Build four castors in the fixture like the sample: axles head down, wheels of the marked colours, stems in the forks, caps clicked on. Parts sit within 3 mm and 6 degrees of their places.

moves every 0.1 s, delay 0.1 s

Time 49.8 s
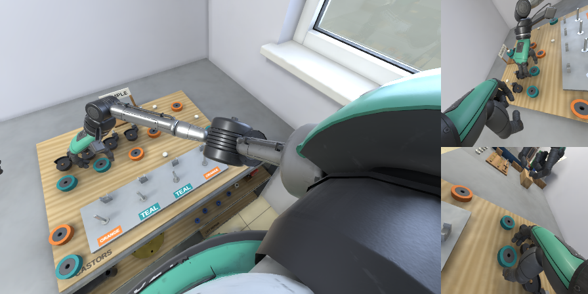C555 R405629323500600500404500473060t515510624i524584625m507584625r490540566l479539559e507577306 L369602287500600500475500403012t517472607i517434608m507456574r490460566l478461559e385554186

hold
hold
R501504500t500504500i500496500m500497500
R501508499t500506500i500495500m500495500
R500509499i500495500
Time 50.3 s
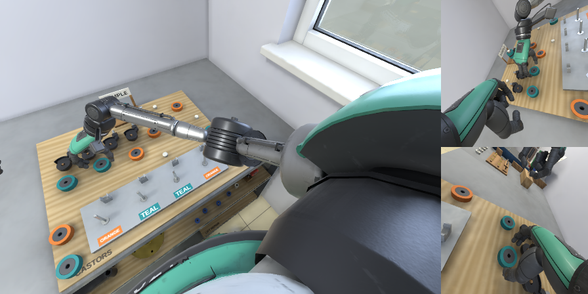C555 R405630323500600500404500473060t515509624i524584625m507584625r490540566l479539559e507577306 L369602287500600500475500403012t517472607i517434608m507456574r490460566l478461559e385554186

R500507499t500505500i500495500m500495500
R500505500t500504500i500495500m500495500
Ri500495500m500495500
Rt500498500i500495500m500495500
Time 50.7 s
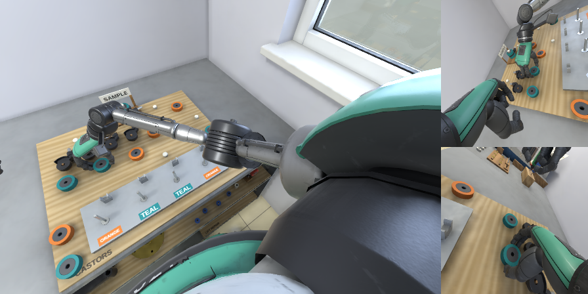C555 R405633322500600500404500473048t515515624i524578625m507579625r490540566l479539559e506578305 L369602287500600500475500403012t517472607i517434608m507456574r490460566l478461559e385554186

Rt500501500i500499500m500499500
R501496500t500508499i500498499m500498499r500501499l500500499
R503489499t501517498i499496499m500496498r500500497l500500498
R512478497t501519497i499493499m499493498l501500497
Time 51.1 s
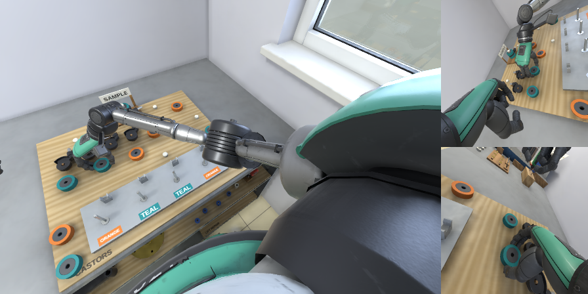C555 R405633322500600500404500473046t515514624i524575625m507575625r490540566l479539559e507578306 L369602287500600500475500403012t517472607i517434608m507456574r490460566l478461559e385554186

R524470495i499492499r500500497
R537470493i499490499m500491498r500500497l501501497
R547474491r500500497
R553480490r500500497l500500498
